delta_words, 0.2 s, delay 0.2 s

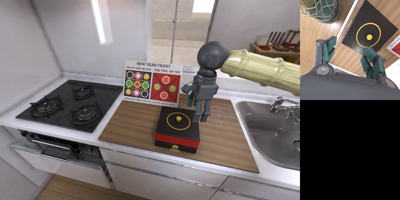R 191 377 409, 0 100 0, -4 0 100, 80. Base. Camera 649, 0 61 79, 100 0 0

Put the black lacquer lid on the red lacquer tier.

R right 2 up 1 near 3 tipaway 0 B500500500
